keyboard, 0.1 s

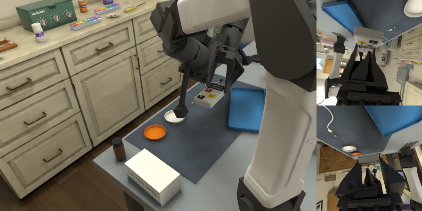R 130 371 583, -43 72 -55, 78 -1 -63, 49. L 100 343 566, 52 62 59, -76 3 65, 2. Camera 464, -5 58 81, 100 9 0

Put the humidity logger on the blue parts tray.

R> x10 L> x2
